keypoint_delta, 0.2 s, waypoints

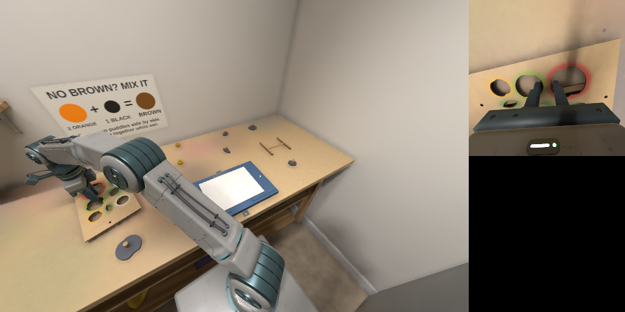R -541 507 358, -1 100 0, -59 -1 81, 26. Base. Head -31 40. Camera 533, 0 65 76, 100 0 0

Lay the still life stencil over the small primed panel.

R500500499484500523515501481 B500500500
